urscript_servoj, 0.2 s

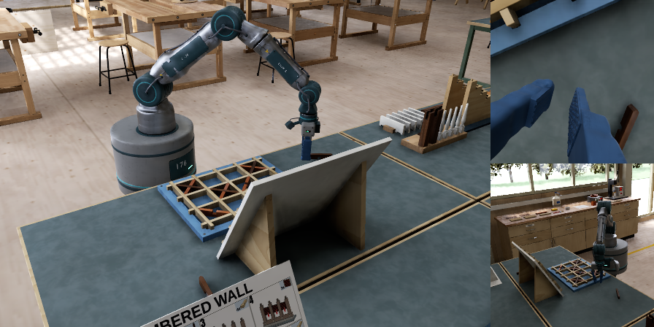R joints -20 45 88 0 46 -9, 611 211 66, 0 0 -100, -48 88 0, 24. Torso joints 170. Base. Camera 1267 -1145 825, -50 72 -47, 82 57 0
servoj([-0.3483, 0.7814, 1.5436, 0.0015, 0.8111, -0.1543])
rq_move(188)
set_torso([0.170])
set_base([0.000, 0.000, 0.0000])

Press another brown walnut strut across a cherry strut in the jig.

servoj([-0.4439, 0.8262, 1.4535, 0.0105, 0.8546, -0.0996])
set_base([0.000, 0.000, 0.0001])
